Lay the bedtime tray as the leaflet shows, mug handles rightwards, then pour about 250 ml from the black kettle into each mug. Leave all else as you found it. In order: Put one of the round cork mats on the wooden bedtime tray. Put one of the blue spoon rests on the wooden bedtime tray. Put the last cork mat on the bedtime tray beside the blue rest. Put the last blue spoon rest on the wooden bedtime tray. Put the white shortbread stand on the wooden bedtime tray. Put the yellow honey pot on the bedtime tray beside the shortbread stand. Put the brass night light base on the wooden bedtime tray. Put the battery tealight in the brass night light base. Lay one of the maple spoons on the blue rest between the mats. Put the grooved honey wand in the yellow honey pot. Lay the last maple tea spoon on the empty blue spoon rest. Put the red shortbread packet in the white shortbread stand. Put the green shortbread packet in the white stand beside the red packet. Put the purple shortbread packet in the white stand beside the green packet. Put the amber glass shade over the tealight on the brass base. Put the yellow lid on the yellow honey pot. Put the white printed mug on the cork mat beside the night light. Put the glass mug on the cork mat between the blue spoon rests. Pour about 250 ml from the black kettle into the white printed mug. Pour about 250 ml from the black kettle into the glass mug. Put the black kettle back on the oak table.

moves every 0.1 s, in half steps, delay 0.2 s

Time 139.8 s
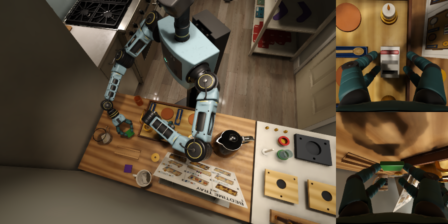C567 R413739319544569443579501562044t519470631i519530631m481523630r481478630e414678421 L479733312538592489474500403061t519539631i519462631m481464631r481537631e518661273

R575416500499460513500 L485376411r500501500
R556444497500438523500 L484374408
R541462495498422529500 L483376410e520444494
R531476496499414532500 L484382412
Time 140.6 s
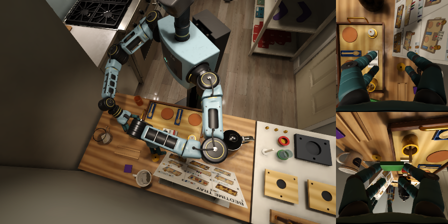C567 R432718318553579469534513593044t519470631i519530631m481523630r481478630e413667411 L475697286538592490474500403062t519539631i519461631m481462631r481539631e527646270

R526494500498410537500 L499478490
R526496500498410537500
R527496498500410535500
R527496498498410537500
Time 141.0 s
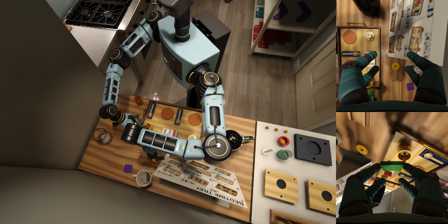C567 R436718318543590497474516595044t519470631i519530631m481522630r481478630e422659395 L474688280539592490474500403062t519539631i519461631m481462631r481539631e528638271

R528496501497410536500
R527498502491410530500
R526498504484410518500
R526498504477410507500
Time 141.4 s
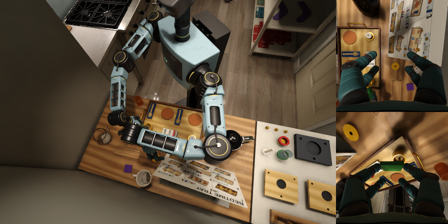C567 R440717318521597512428507569044t519470631i519530631m481522630r481478630e429655387 L474688279539592489474500403062t519539631i519461631m481462631r481539631e527638271

R523498505472410497500
R523498505468410492500
R523498505468410487500
R523498505466410486500
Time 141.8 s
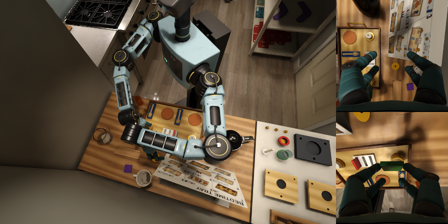C567 R444717318511599507403509524044t519470631i519530631m481522630r481478630e426654390 L474688279539592489474500403062t519539631i519461631m481462631r481539631e527638271

R523500505466410486500
R523500505466410486500
R522502502467408489500
R522502502467408489500
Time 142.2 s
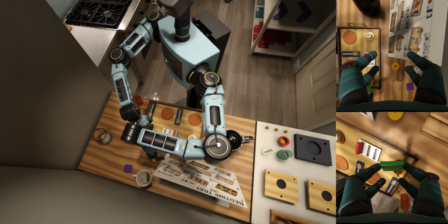C567 R447717318516599497404515477044t519470631i519530631m481522630r481478630e422656394 L474688279539592489474500403062t519539631i519461631m481462631r481539631e527638271

R524504503465408488500
R524506503466410486500
R529510502468412487500
R547526501473426490500
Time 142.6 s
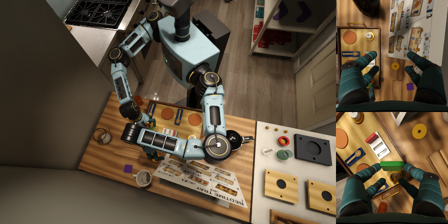C567 R451718318528595489435511425044t519470631i519530631m481522630r481478630e419660399 L474688279539592489474500403062t519539631i519461631m481462631r481539631e527638271

R569542498479444492500
R590560499487468494500
R597574499
R584574500
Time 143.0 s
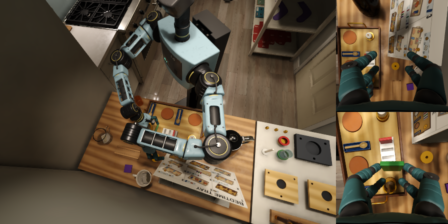C567 R460723317538592489470501405044t519470631i519530631m481522630r481478630e422666397 L474688279539592489474500403062t519539631i519461631m481462631r481539631e527638271

R561566500
R537554502499500502500
R520544503
R508530503
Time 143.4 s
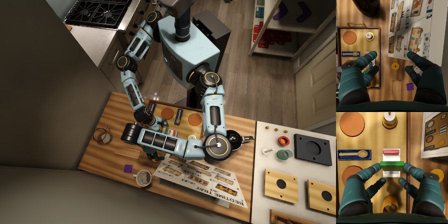C567 R472734317540591489474500404044t519470631i519530631m481522630r481478630e427671395 L474688279539592489474500403062t519539631i519461631m481462631r481539631e527638271

hold
R501504503
hold
hold
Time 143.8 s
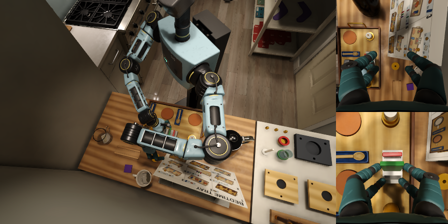C567 R474740317539591489473500404044t519470631i519530631m481522630r481478630e429673394 L474688279539592489474500403062t519539631i519461631m481462631r481539631e527638271

R502504501
R506508499
R508512498
R511512497
R511510497
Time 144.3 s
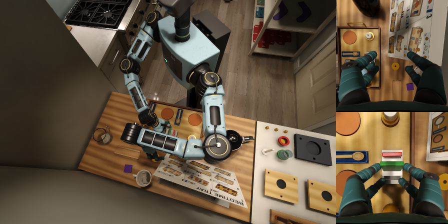C567 R474740316539591489473500404044t519470631i519530631m481522630r481478630e430673394 L474688279539592489474500403062t519539631i519461631m481462631r481539631e527638271

R510508499
R503508502
R498506503
R491506506
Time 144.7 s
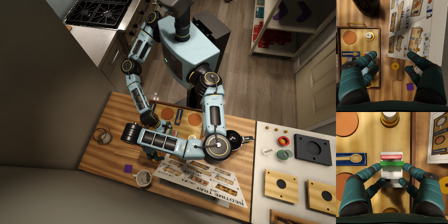C567 R476743316539591489474500404044t519470631i519530631m481522630r481478630e432674393 L474688279539592489474500403062t519539631i519461631m481462631r481539631e527638271

R487504506
R483504508
R483504508
R486506508
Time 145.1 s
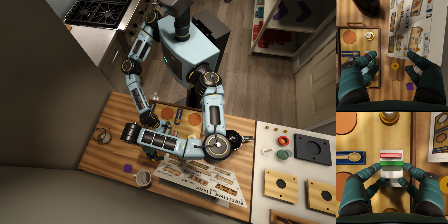C567 R475744316539591489473500404044t519470631i519530631m481522630r481478630e431675394 L474688279539592489474500403062t519539631i519461631m481462631r481539631e527638271

R490506505
R492504505
hold
hold
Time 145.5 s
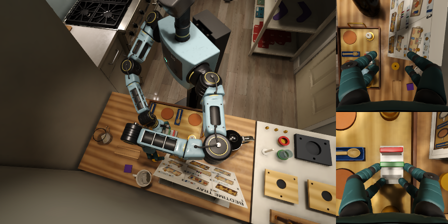C567 R473745317539591489474500404044t519470631i519530631m481522630r481478630e431675394 L474688279539592489474500403062t519539631i519461631m481462631r481539631e527638271

hold
hold
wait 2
R499500502
hold
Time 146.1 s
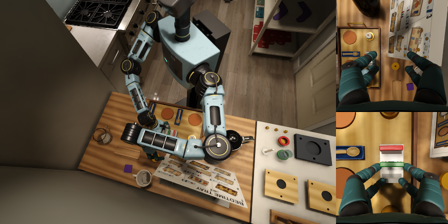C567 R472745317539591489473500404044t519470631i519530631m481522630r481478630e430675394 L474688279539592489474500403062t519539631i519461631m481462631r481539631e527638271

hold
hold
R501498503t500503500i500496500
R501496503t499500500i500501500
Rt500498500i500502500m500502500r500498500
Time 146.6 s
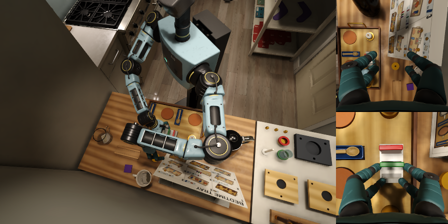C567 R472745317539591489473500404044t519470631i519530631m481522630r481478630e431675394 L474688279539592489474500403062t519539631i519461631m481462631r481539631e527638271

R501492503t500496500i500504500m500505500r500495500 L499500502500502500500
R500476504t500492500i500508500m500512501r500487501 L494504501504514500500e497494501
R497454508i500506500m500512501r500488501 L487510499509528501500
R488432519t500497500i500503500 L478518498517548503500e490494501
